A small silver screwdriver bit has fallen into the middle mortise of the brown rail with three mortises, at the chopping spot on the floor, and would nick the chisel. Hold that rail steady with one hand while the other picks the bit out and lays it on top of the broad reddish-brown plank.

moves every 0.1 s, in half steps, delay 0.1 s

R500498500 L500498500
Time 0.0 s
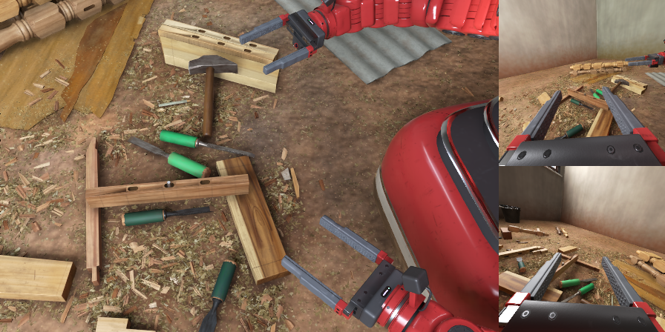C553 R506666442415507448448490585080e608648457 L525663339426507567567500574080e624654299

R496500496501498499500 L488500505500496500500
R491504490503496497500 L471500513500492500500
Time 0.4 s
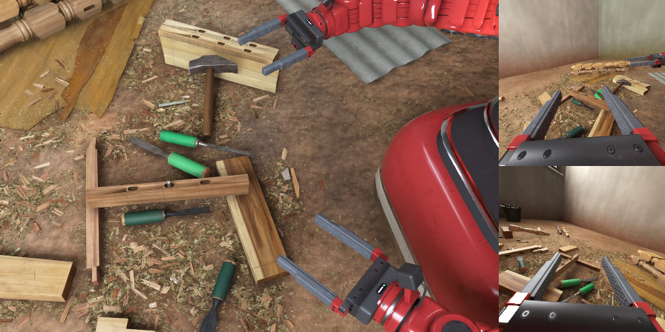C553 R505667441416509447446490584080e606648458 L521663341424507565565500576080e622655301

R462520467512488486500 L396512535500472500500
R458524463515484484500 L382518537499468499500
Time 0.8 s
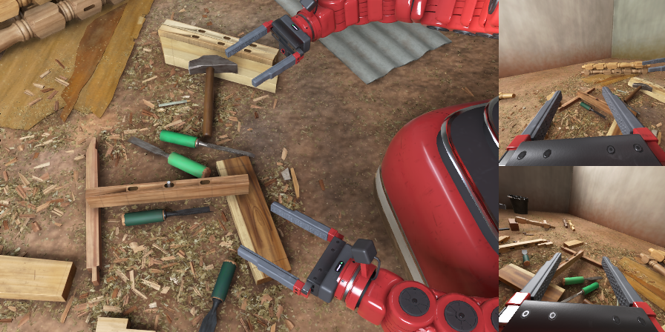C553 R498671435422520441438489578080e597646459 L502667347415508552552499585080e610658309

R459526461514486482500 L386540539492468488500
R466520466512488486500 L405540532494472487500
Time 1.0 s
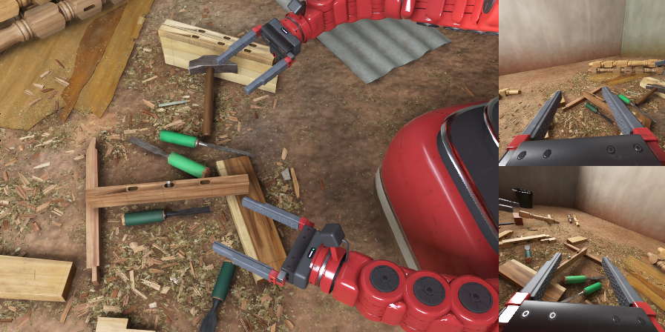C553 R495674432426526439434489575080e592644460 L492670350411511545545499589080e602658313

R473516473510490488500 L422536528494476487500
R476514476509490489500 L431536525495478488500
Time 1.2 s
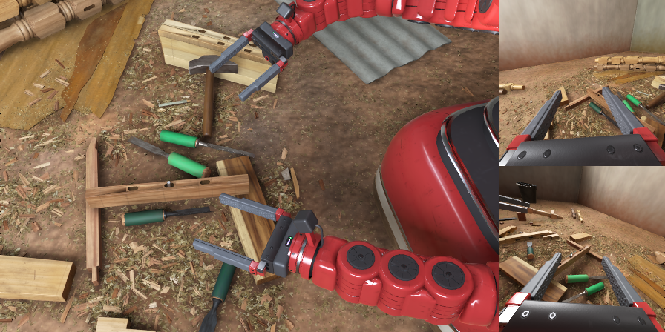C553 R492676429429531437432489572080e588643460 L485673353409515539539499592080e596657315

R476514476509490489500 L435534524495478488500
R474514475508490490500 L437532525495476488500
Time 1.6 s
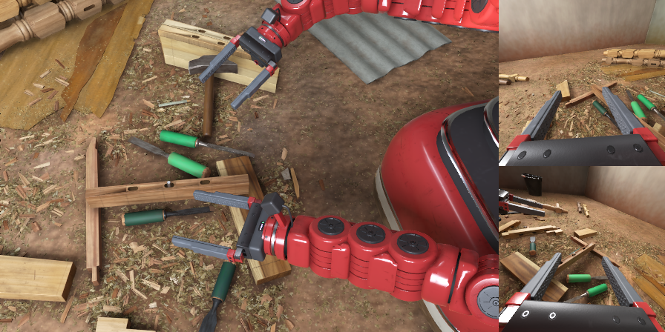C553 R488678425434537434427490568080e580641459 L476679358407522528529499596080e583651318

R467522470512488486460 L436554542493470477500
R461524463513486485460 L446566560493466471500
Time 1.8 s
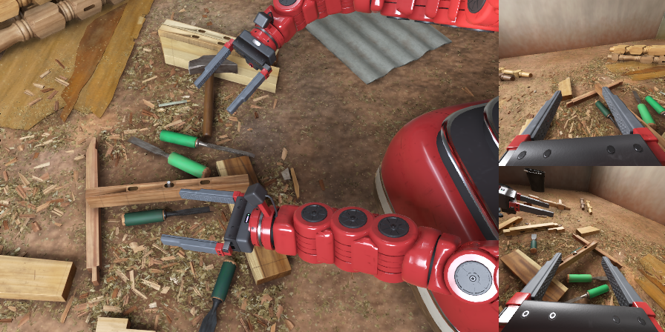C553 R486681423438542434425491565065e576640458 L470683360406527521522499598080e577649326

R458526457515484484460 L465574572493464466500
R459530458516484482471 L492574583496466463500
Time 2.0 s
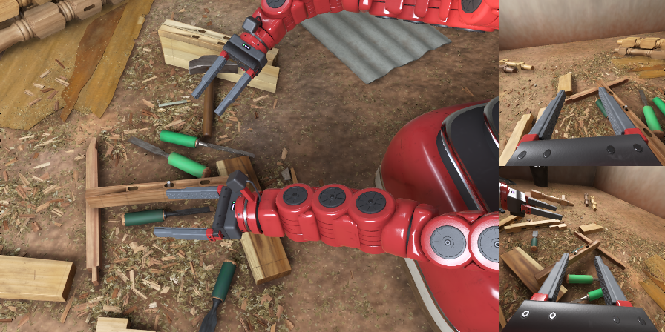C553 R482683420443547433421492561036e568638456 L466689366407535512512500599051e572646339

R458528457516484482500 L524574595498468459500
R458528457516484482500 L550568606499472460500
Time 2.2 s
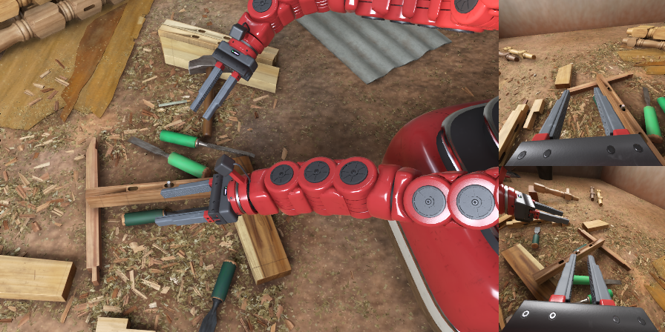C553 R478685417448552432418493557021e561636452 L466695373411544503504499600047e570643353

R460530456516484482500 L573558610499474460500e499436674
R462530456516484482500 L584546607500478465500e506426665
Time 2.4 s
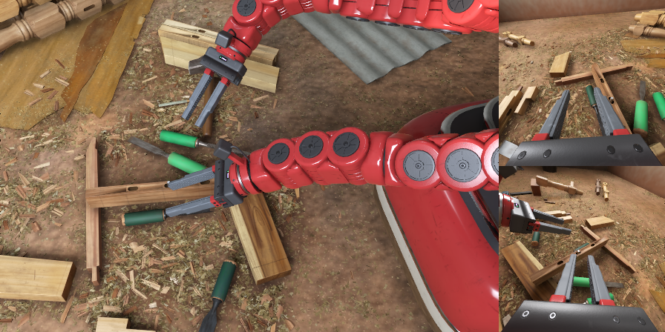C553 R475688413454557432415495553021e552634447 L471701381416554497496499600047e570640367

R465526456515486484500 L586532597501484469500e509426641
R474524456513486485500 L581524583501488475500e513440607
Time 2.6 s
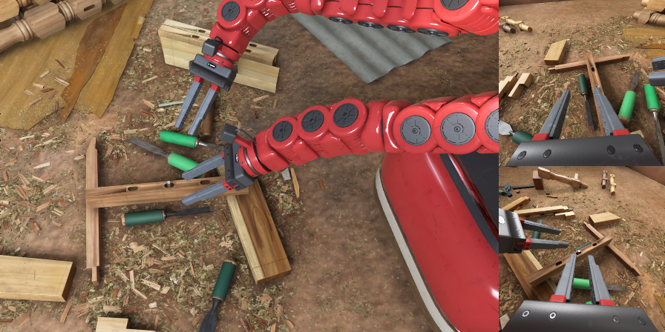C553 R472691410460562433413497549021e543630442 L478704389421561493491500600047e571634379

R482520462510488488500 L565514562501492480500
R487514471509492489500 L548508543
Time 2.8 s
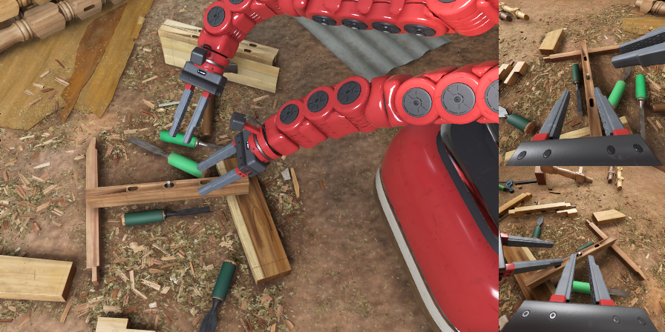C553 R470693406465565433411499546021e537627437 L484706396425566492489500599047e572630386

L526502522
L512500508
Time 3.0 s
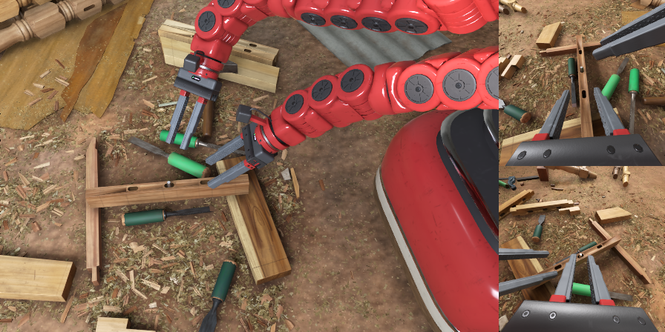C553 R469694404468567434410500544021e533625435 L487706398427567491488500599047e573629389

R500498500
hold
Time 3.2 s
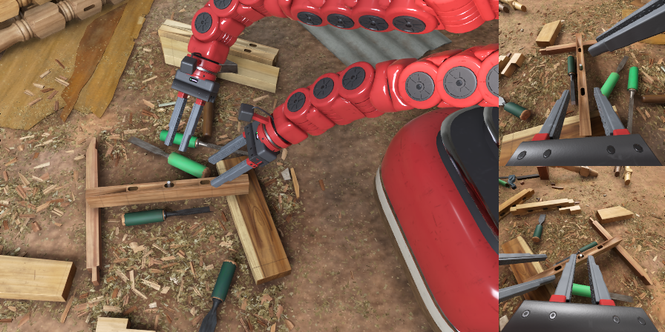C553 R469694404468568434410500544021e533625435 L487706398427568491488500599047e573629389

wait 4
R501494499 L501494499
hold
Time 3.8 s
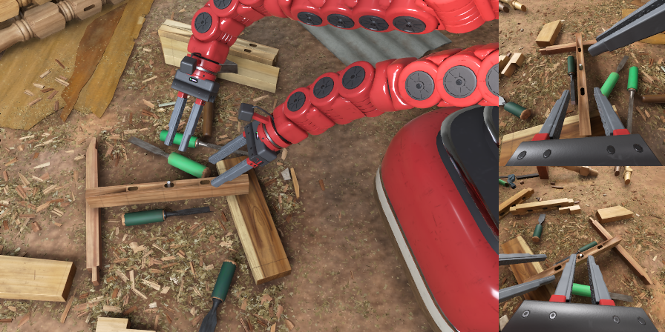C553 R469694404468568434410500544021e533625435 L487706398427568491488500599047e573628389

hold
L500496500
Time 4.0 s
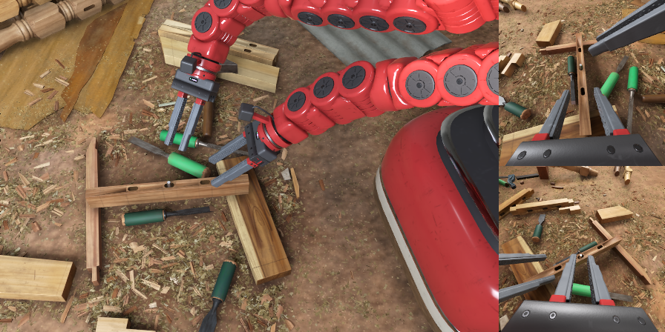C553 R469694404468568434410500544021e533625435 L487706398427568491488500599047e573628389

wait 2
R501500499 L500498500
R500510500e497512500 L500510500e496510501
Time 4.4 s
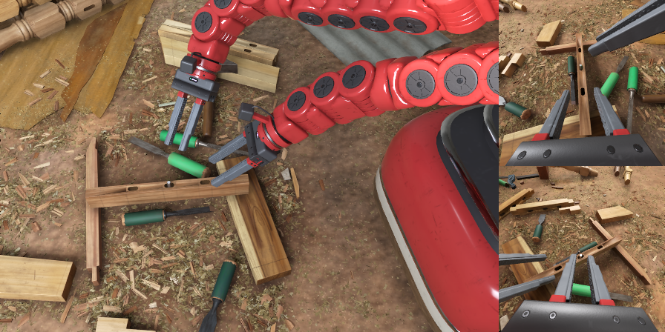C553 R469694404468568434410500544021e533625435 L487706398427568491488500599047e573628389

R500526500e497528500 L500526500e497528500
R501542501e497542500 L500542500e497544500
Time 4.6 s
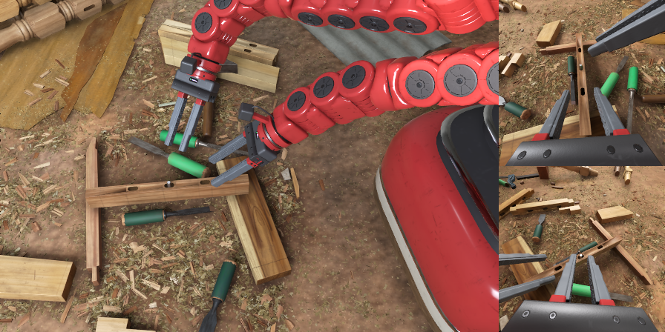C553 R469695404468568434410500544021e533626435 L487707398427568491488500599047e573630389

R501546501e497550500 L500546500e497548500
R500538500e500544500 L500538500e499540501
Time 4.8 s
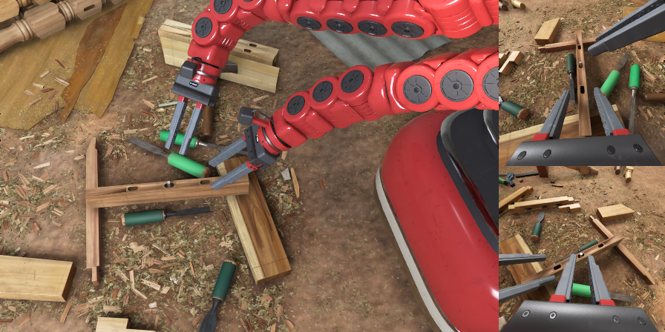C553 R469699404468568434410500544021e533630435 L487711398427568491488500599047e573634389

R500520500e500528500 L500522500e499524501
Re499512499 Le500512500
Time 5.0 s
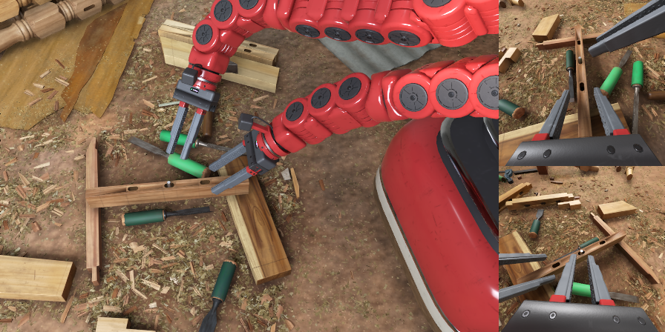C553 R469702404468568434410500544021e533633435 L487714398427568491488500599047e573636390

hold
hold
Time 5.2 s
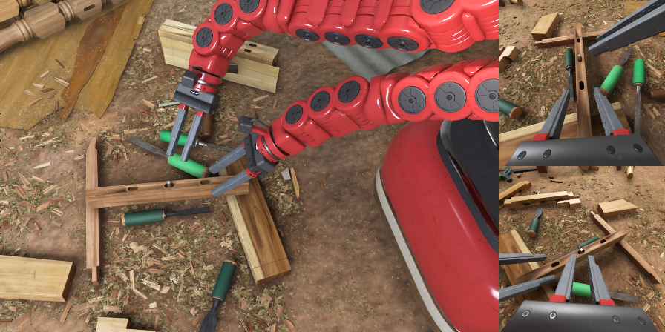C553 R469703404468568434410500544021e533634435 L487715398427568491488500599047e573637390

hold
R500498497
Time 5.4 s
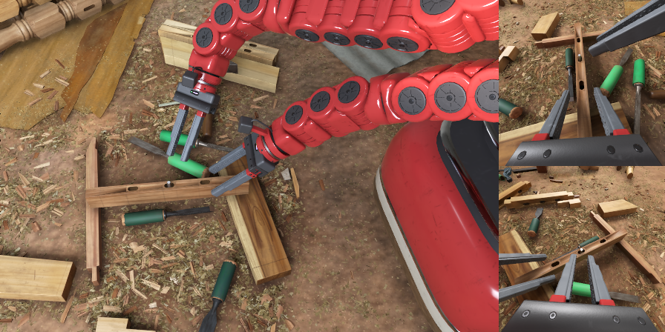C553 R469703404468568434410500544021e533634434 L487715398427568491488500599047e573637390

R498502491 L500504500501500499500
R495508486 L500510500
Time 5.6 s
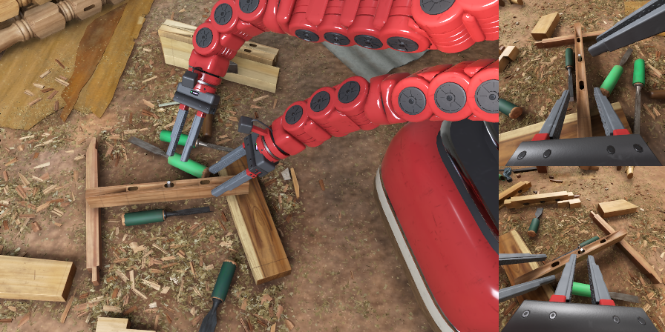C553 R469703404468568434410500544021e533634434 L487715398427568491488500599047e573637389

R492514480 L500514500
R490516477 L503514500
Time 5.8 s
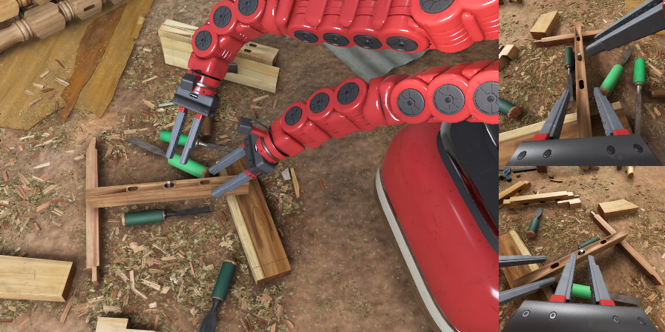C553 R468704403468568434410500544021e532634433 L487716398427568491487500599047e572638389

R490520474 L503510500
R490520474501502501500 L501506499499500499471
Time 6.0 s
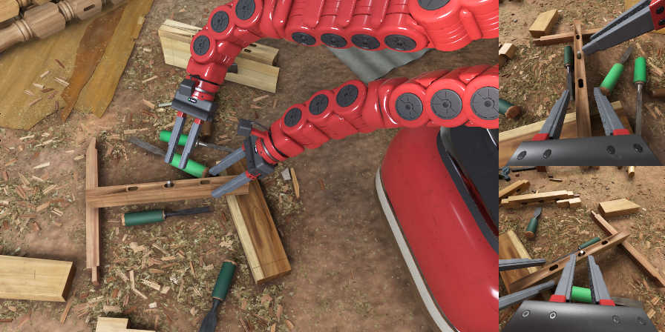C553 R467706400468568434410501544021e530635432 L487718399427568491487500599047e572639388

R490522477
R491520481503502500500
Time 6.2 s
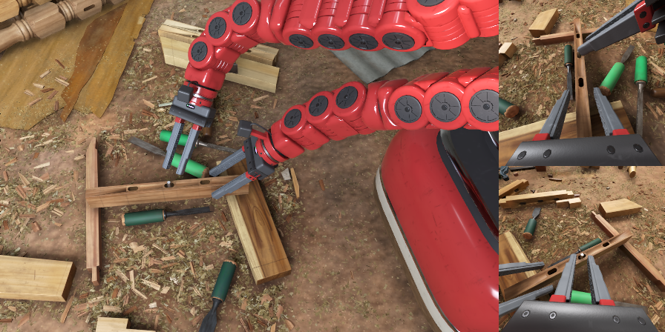C553 R466708398467568434410500544021e530635431 L487718398428569490487500599031e572640388

R492516485
R496512487
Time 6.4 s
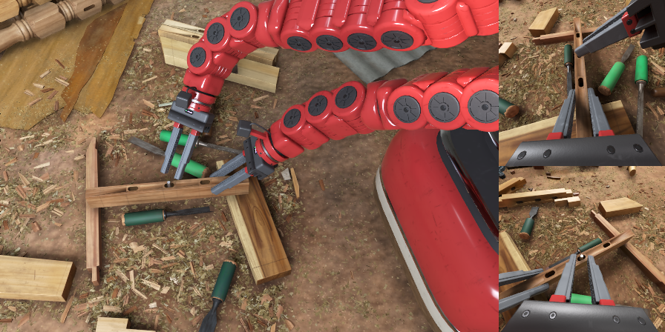C553 R465710397467568435411500545021e528636430 L487718399428569491487501599023e572639388

hold
L500498500500500500494
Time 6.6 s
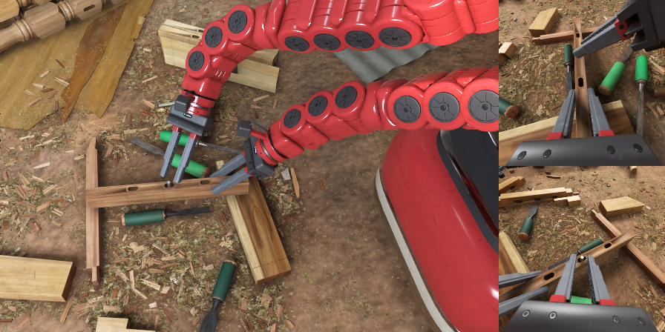C553 R465711396468569435411500545021e528636430 L487718399428569491487500599023e572639388

hold
hold
hold
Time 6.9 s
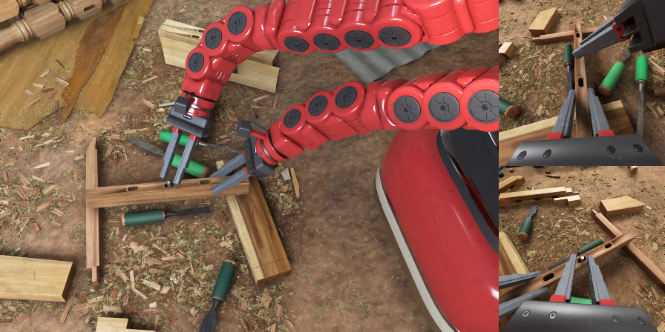C553 R465711396467569435411500545021e528636430 L487718399428569490487501599023e571640388

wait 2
R496502496
R493508490500502500485
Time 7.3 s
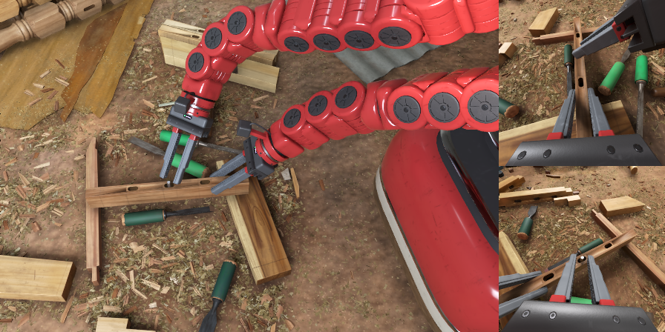C553 R465711396467569435411500545021e527636430 L487718399428569490487501599023e571640388

R493508490
R495504491
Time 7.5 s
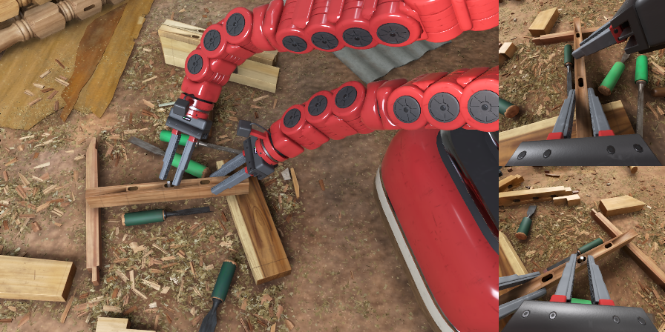C553 R464712395467569435411500545007e526636430 L487718399428569490487501599023e571640388

hold
hold
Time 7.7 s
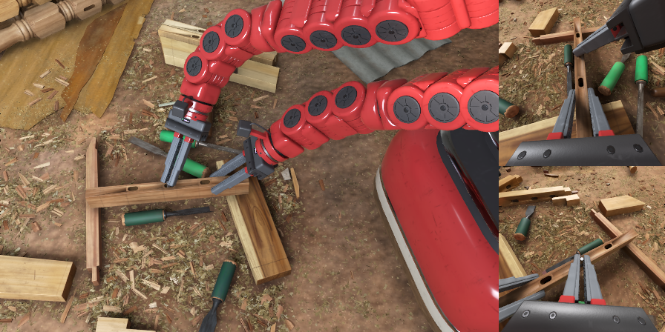C553 R464712395467569435411500545006e526636430 L487718399428569491487500599023e571640388

hold
hold
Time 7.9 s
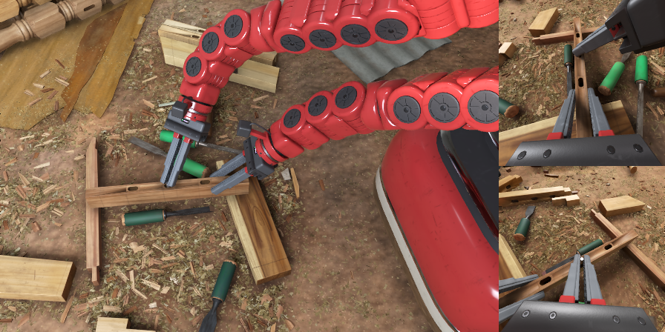C553 R464712395467569435411500545006e526636430 L487718399428569491487500599023e571640388

R503496500
R503492500
R503480500
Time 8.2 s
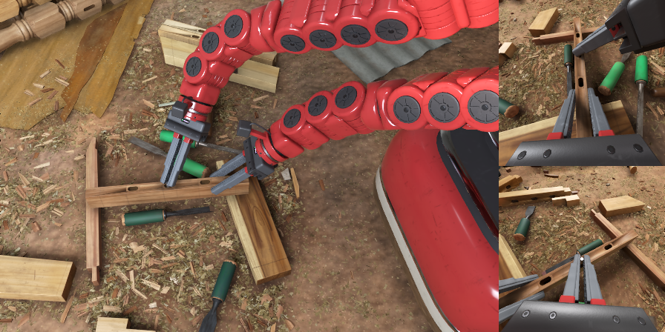C553 R464712395467569435411500546006e526636430 L487718399428569491487501599023e571640388

R500464497
R501456499e508480485
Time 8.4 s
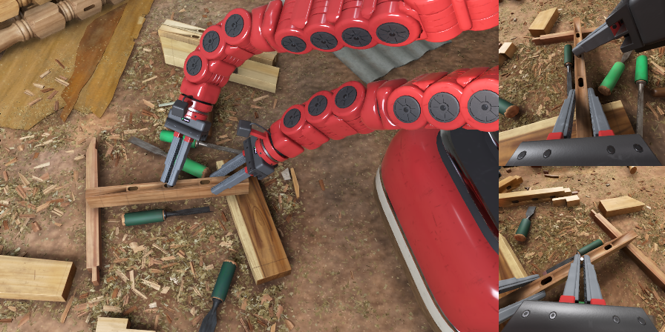C553 R464710395467569435411500546006e526635428 L487718399428569491487501599023e571640388

R500458497
R500470500
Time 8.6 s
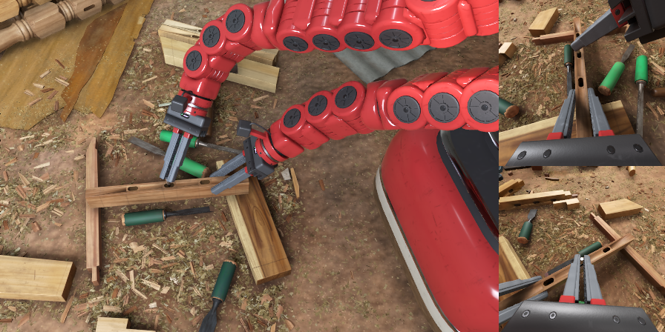C553 R464707395467569435411500546006e527633427 L487718399428569490487501599023e571640388

hold
hold
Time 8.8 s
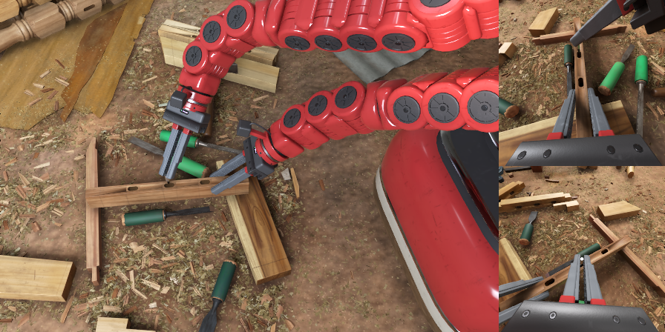C553 R464705395467569435411500546006e527632427 L487718399428569490487501599023e571640388

hold
hold
R508496517499500501500
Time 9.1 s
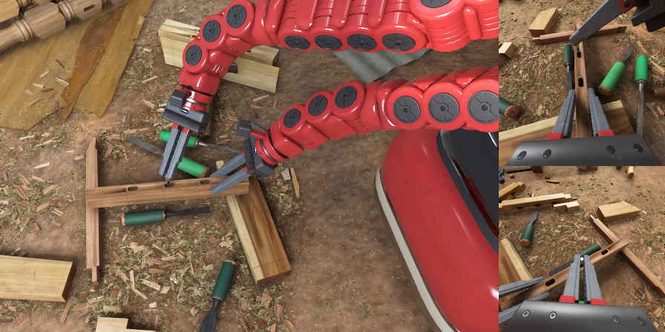C553 R464705395467569435411500546006e527632427 L487718399428569490487501599023e571640388

R517496536496500504500
R533500560491498505500
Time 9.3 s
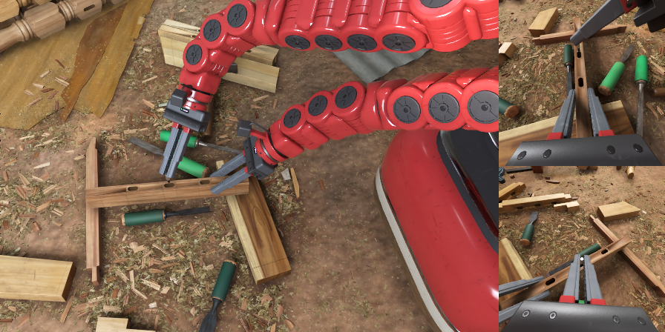C553 R465705397466568435411500546006e528632428 L487718399428569491487500599023e571640388

R550506573488498505500
R572514573487498506500e569548573
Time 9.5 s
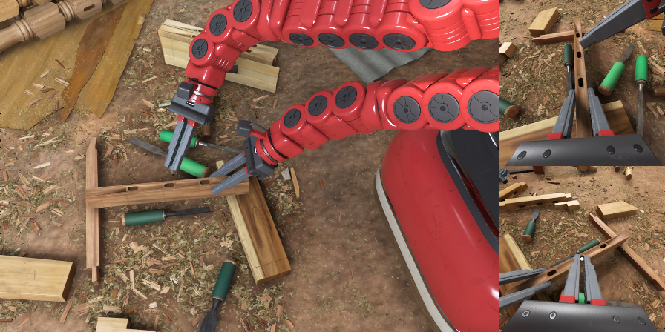C553 R468706403466566433411500545006e531634434 L487718399428569491487500599023e571640388

R590522567485498508500e590558569
R608532548484498506500e607572564
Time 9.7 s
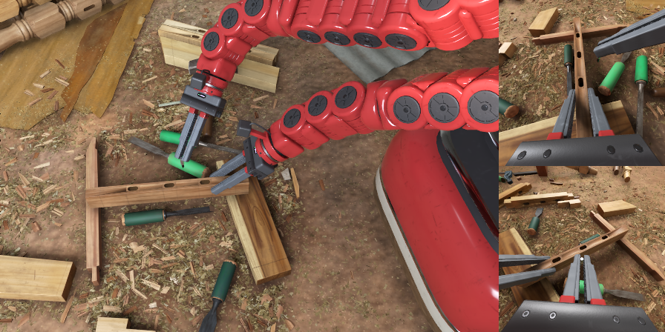C553 R475707408465563430411500545006e538639439 L487718399428569491487500599023e571640388

R613538532483498508500
R607538511483498508500
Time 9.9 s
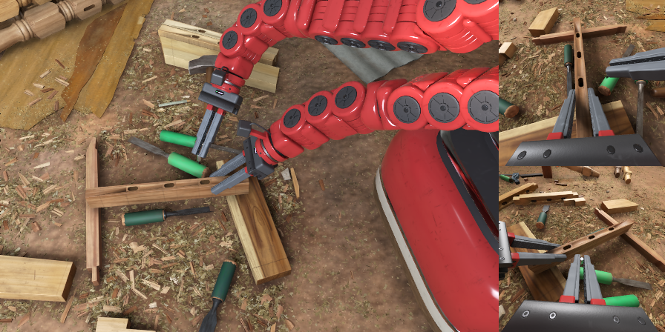C553 R484710412464559428410500545006e548645444 L487718399428569491487500599023e571640388

R595536497485498508500
R573528491488498505500
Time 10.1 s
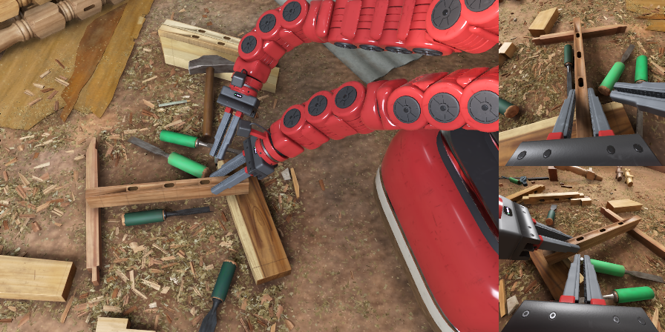C553 R492714412463555425410500544006e557651448 L487718399428569491487501599023e571640388

R554524491493498504500
R535518503
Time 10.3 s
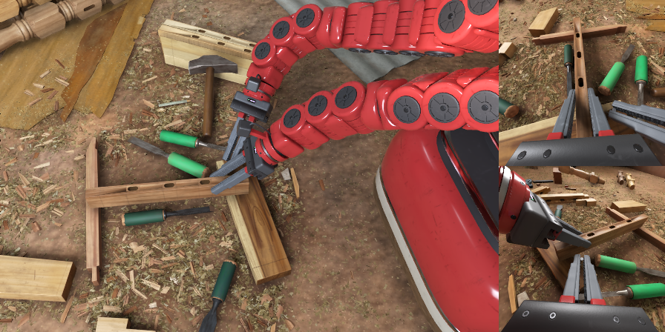C553 R497716411463552423410500544006e562654449 L487718399428569491487500599023e571640388

R527518518
R520518528
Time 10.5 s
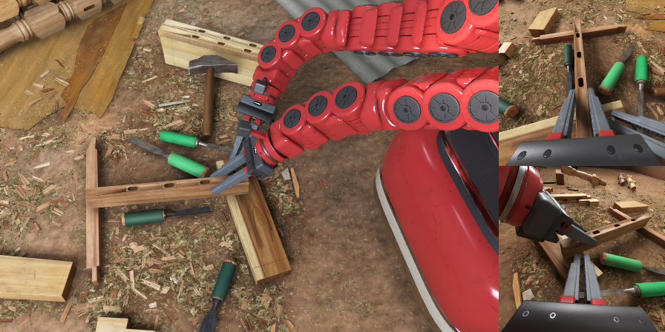C553 R499718412462552423410500544006e563655449 L487718399428569491487500599023e571640388

R516520526
R513524523
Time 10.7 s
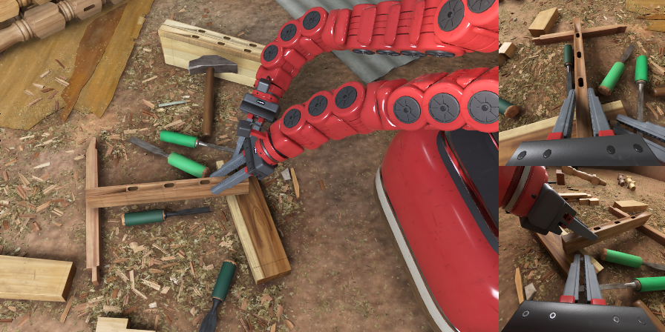C553 R501719415462551423410499544006e562654450 L487718399428569491487500599023e571640388

R508524515
R505520509
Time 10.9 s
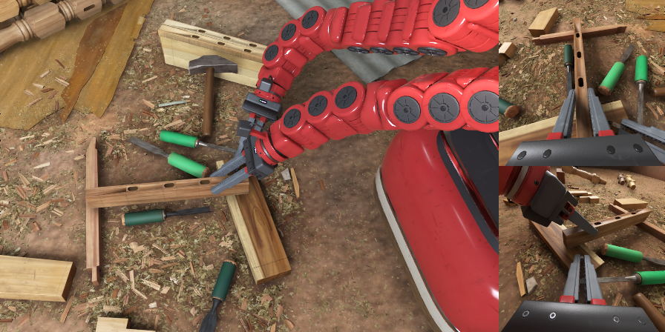C553 R502721416462551423410500544006e559654450 L487718399428569491487500599023e571640388

R503514506
hold
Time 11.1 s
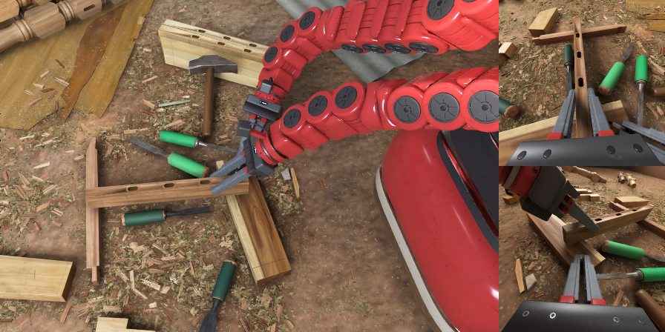C553 R502723417462551423410499544006e557653450 L487718399428569491487500599023e571640388

hold
hold
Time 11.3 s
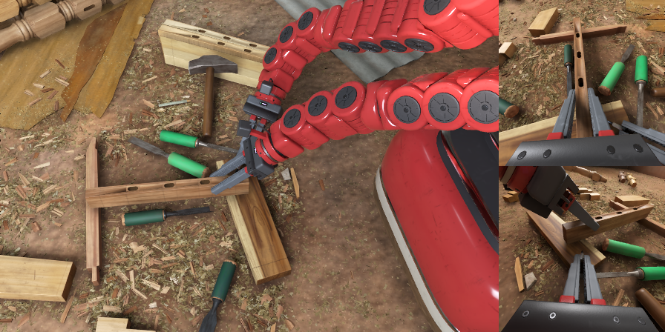C553 R502723417463551423410500543006e557653450 L487718399428569491487500599023e571640388

hold
R500498500500500500516
